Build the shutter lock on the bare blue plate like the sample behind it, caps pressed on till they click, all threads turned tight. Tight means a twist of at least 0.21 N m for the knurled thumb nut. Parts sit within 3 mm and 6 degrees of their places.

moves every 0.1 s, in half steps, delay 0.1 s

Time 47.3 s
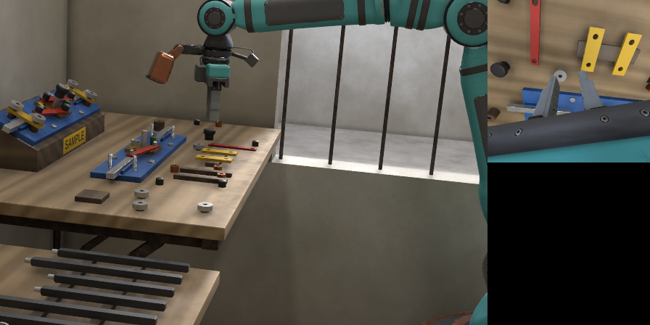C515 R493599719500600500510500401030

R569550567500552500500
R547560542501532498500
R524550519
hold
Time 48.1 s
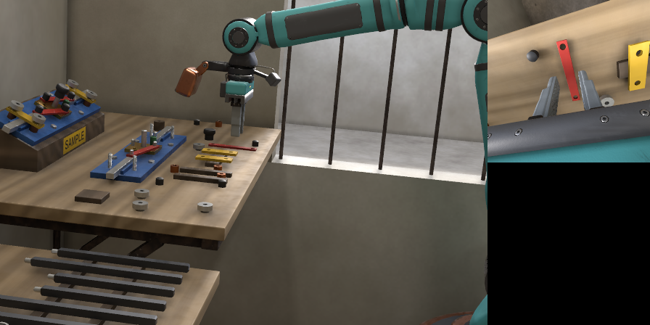C515 R504610729500600500480500402030

hold
hold
R501496498
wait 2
R501512498
R498524499
R498536499500498500500
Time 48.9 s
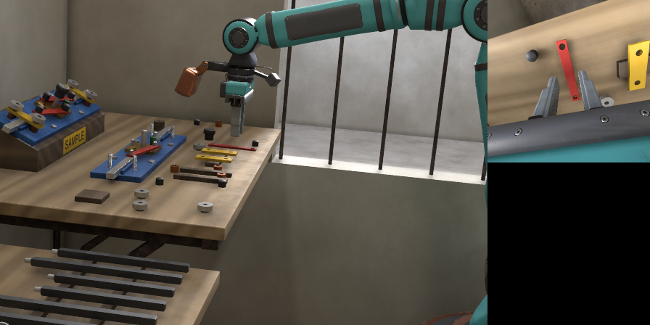C515 R504611729500600500480500402030

R498538499
R502530499
R502522499
R502512499
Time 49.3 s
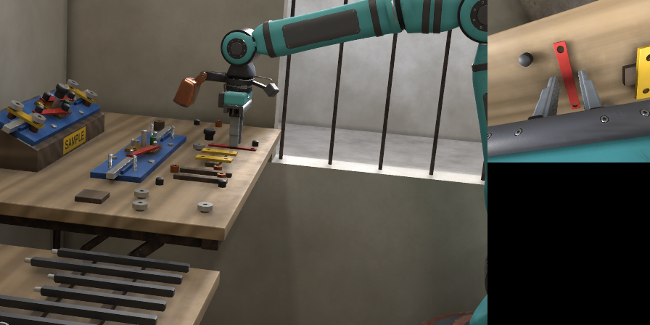C515 R503617729500600500481500402030

R502506501500500500470
hold
hold
hold
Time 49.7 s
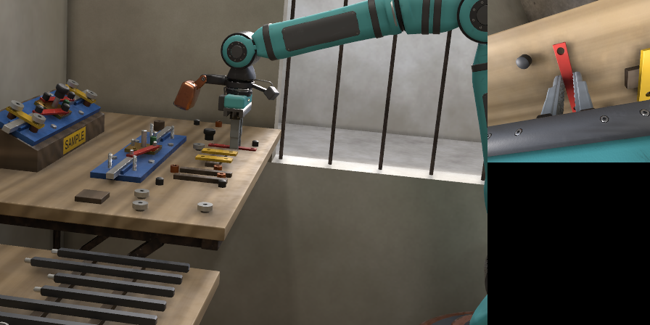C515 R503618729500600500481500402015

R502496501
R502480499
R501458498500498500500
R495426496500488500500
R484404491500472500500
R458398480500450500500
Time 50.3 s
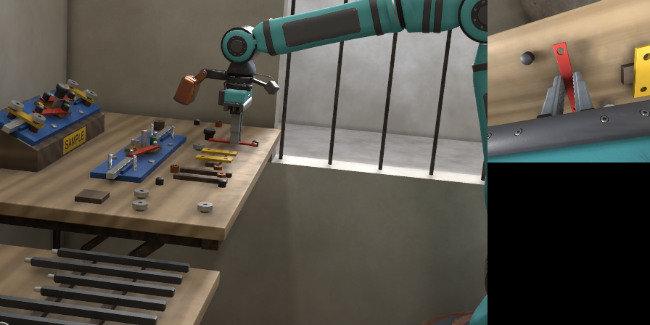C515 R503611729500600500484500401015

R428404468500430500500
R400432456500416500500
R381460449500412500500
R372482444498410499500
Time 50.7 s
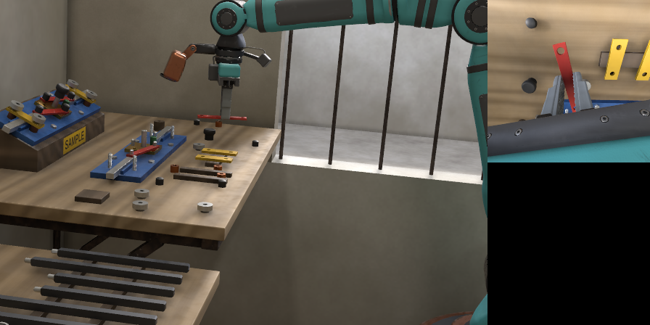C515 R491597724500600501521501402015

R368492443498410499500
R368496443498410499500
R368500443499410502500
R376514445499416502500
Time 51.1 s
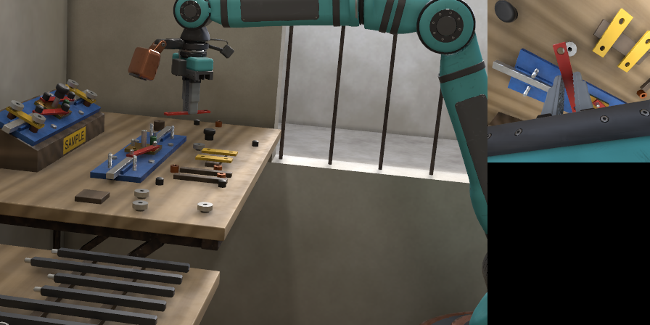C515 R470596715501600500566500425015

R389532451499424502500
R420548466500446500500
R453554481500468500500
R481540493
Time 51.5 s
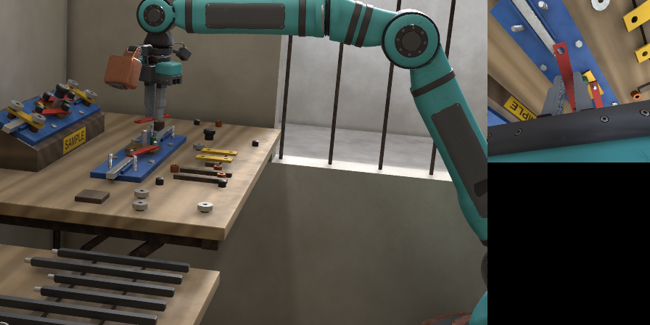C515 R453601708500600500590500456015

hold
hold
R502498501
hold
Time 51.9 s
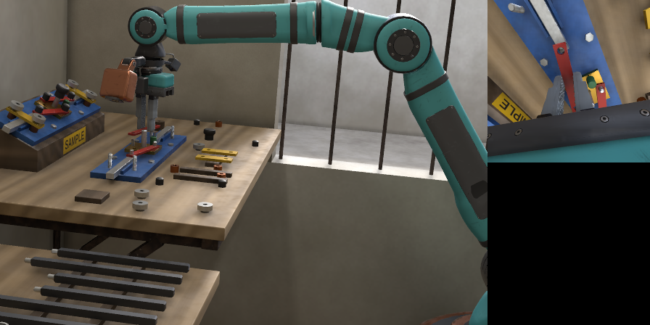C515 R452605707500600500591500459015

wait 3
R503496503
hold
hold
R504502501
R504506501
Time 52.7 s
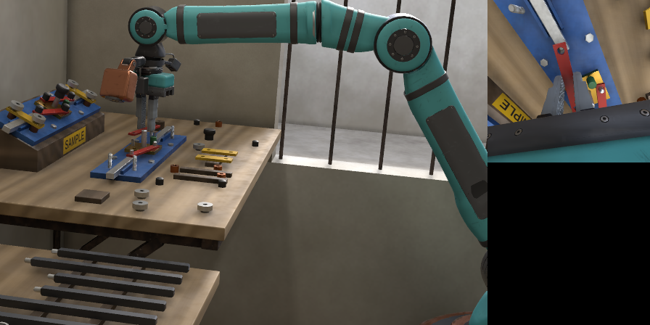C515 R452605707500600500591500459015

R504514501500498500500
R502518501
R502526501
R502530501
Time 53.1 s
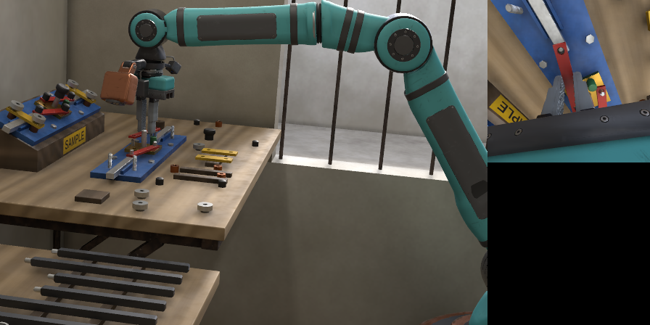C515 R452608707500600500591500460015

R501524502
hold
hold
hold
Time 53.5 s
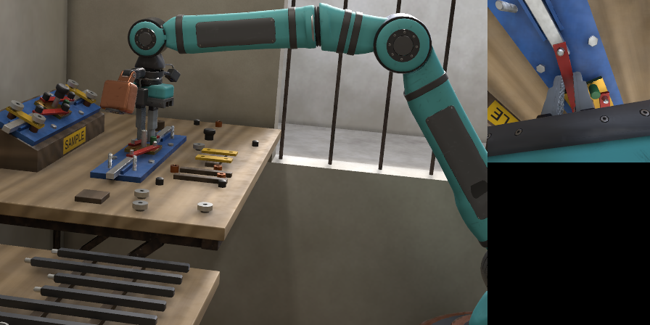C515 R452612707500600500592500460015

R502500501499500502510
R502500501499500502508
hold
hold
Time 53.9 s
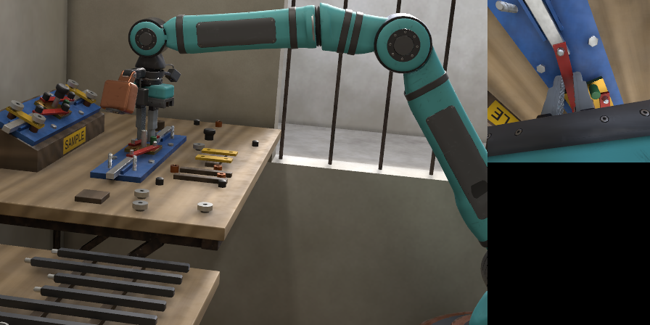C515 R452612707500600500592500460015

hold
hold
R502480501
R502444501
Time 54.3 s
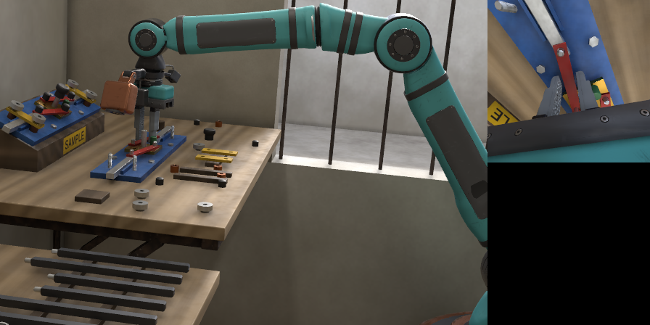C515 R452612707500600500592500460023

R506414487500506500500
R513412452500520500500
R522432413500540500500
R527462379500560500500
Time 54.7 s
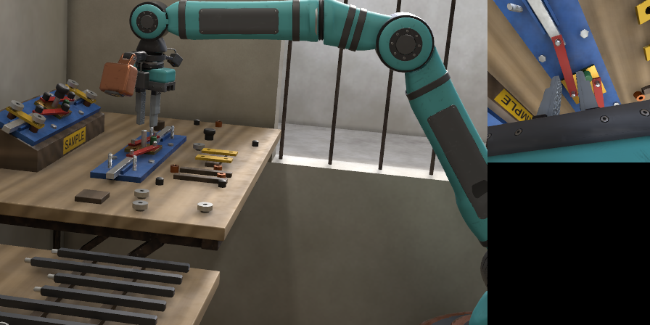C515 R453600702500600500588500452023

R532482362500576500507
R534494356498582499500
R534496354498586499500
R534496354498586499500
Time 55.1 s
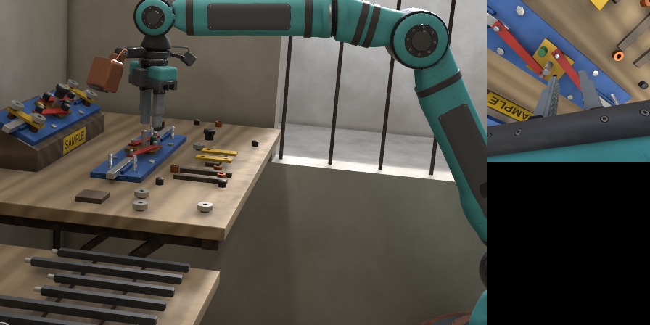C515 R458598680500600500560500420030

R534498354500586500500
R534500354500586500500
R535510358499584502500
R532528368499580502500
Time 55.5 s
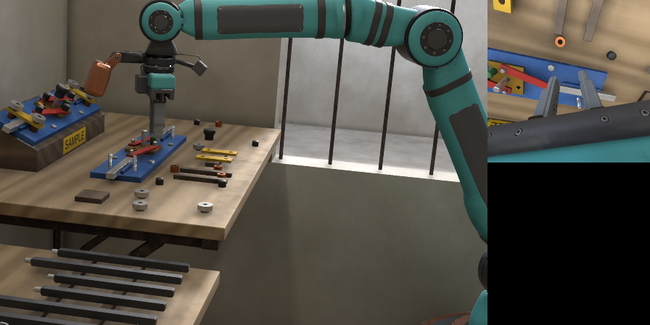C515 R463598656500600501516501401030

R526548389499568502500
R518562426498548499500
R509558461498526499500
R506538487
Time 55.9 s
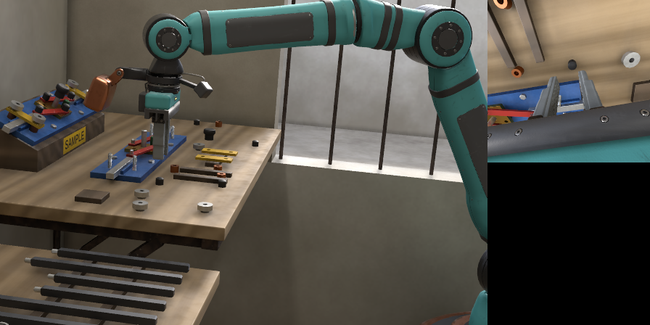C515 R466607641500600500485500401030

hold
hold
hold
hold
R501508502
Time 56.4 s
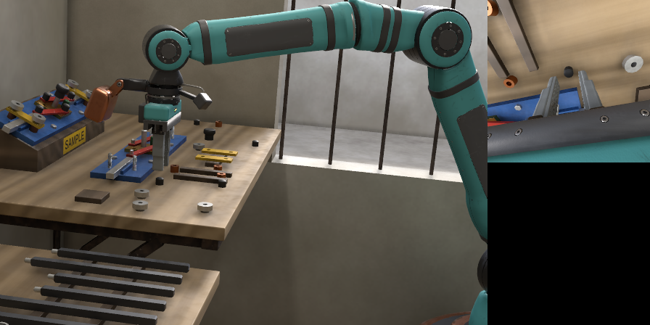C515 R466610641500600500484500401030

R499520502
R499532502
R502534501
R504528501
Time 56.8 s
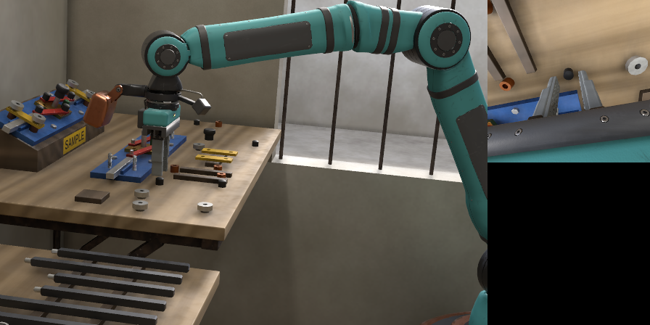C515 R466614641500600500484500401030

R504518501
R502508501
hold
R502500501
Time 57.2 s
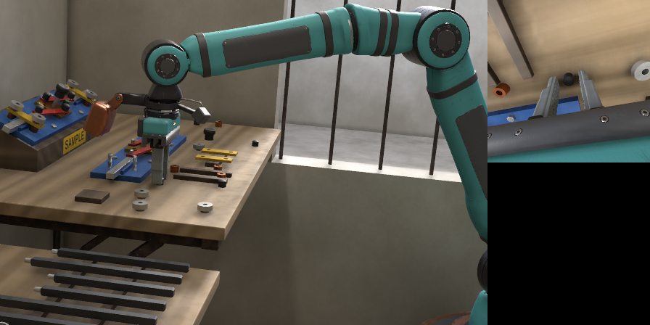C515 R466617641500600500484500401030

R502498501500502500470
hold
hold
hold
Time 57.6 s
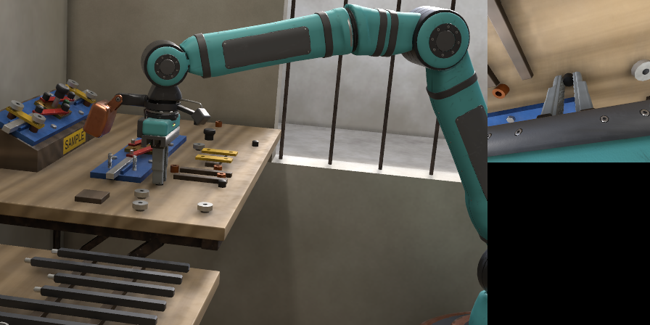C515 R466617641500600500483500401015

R501494502
R503478503
R501456502
R497430510
R490412520
R475414547
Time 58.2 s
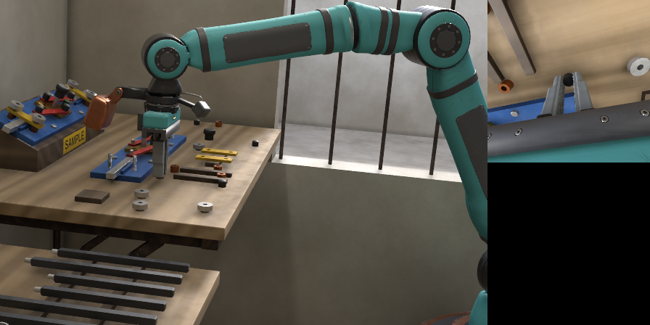C515 R466610641500600500483500401015

R459424572
R445448595
R437470607
R437488609
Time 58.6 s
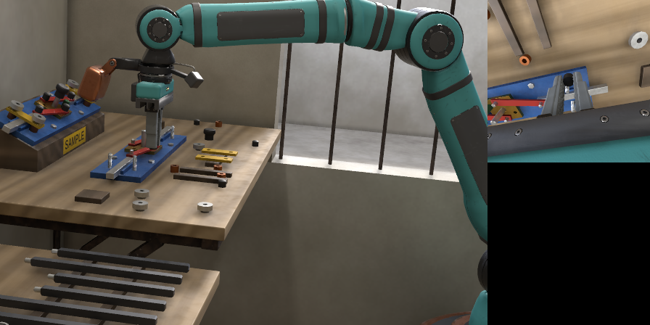C515 R459599652500600500483500401015

R440498604
R455512581
R471524554
R488524528
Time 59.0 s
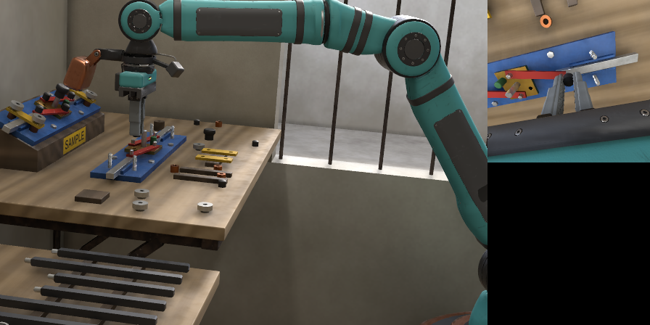C515 R450600668501600500483500401015

hold
hold
hold
R501502502
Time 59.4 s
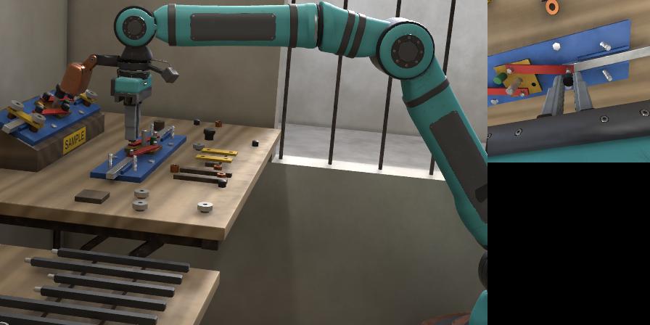C515 R449602670500600500483500401015

R501508502
R501520502
R501528502
R501532502
